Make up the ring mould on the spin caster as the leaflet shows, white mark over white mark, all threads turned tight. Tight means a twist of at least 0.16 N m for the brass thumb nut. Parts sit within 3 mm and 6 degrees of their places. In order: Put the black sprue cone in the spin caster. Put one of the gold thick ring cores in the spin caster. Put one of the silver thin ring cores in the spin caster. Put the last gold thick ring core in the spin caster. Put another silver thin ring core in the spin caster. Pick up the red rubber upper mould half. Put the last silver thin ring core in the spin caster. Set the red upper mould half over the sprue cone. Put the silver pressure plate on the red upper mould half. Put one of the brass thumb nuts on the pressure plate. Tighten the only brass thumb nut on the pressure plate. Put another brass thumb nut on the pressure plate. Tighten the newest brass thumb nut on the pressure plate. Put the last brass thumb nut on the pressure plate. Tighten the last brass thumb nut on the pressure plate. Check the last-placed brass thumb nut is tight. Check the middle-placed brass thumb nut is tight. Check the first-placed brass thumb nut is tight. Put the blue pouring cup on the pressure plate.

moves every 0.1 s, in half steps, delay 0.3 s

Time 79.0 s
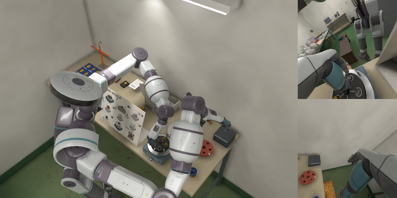C545 R575771467500600500600500508119t521486652i530630654m506630655e513782378 L498869517500600500558500581011t521464653i523420655m509447590e473778633

L500484500
hold
hold
hold
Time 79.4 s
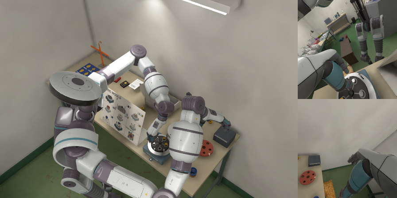C545 R575772467500600500600500508119t521486652i530630654m506630655e513782378 L498861517500600500558500581011t521464654i523420655m509446592e472774634

L509490515500504500500i500499500
L521478533499510497500t500503500i499497500
L534466553498516496500
L542460568497520498500e477480516
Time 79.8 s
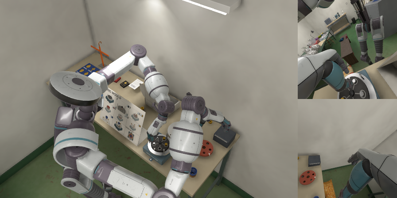C545 R575771467500600500600500508119t521486652i530630654m506630655e513782378 L499860518500600500559500581011t521464654i523420655m509446593e472774634

L548454577498522499500e477476516
L552450582499522497500e479480515
L554450583499520497500e482482512
L554450583498516499500e483482511
